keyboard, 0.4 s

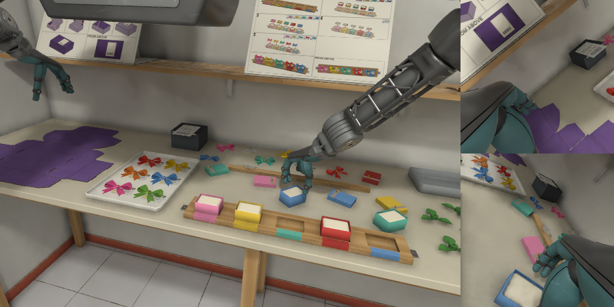R 211 418 722, 0 100 0, -52 0 85, 58, tips 15 10 124, 24 83 126, 7 83 125, -10 40 66. L -545 227 900, 1 100 1, -39 1 -92, 96, tips 15 12 123, 21 -106 124, 4 -106 125, -13 -107 122. Base. Camera 476, 2 41 91, 100 -5 0

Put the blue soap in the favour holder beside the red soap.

R> a3 f23 s3 x10 thumb 0 5 0 index 0 -4 0 middle 0 -5 0
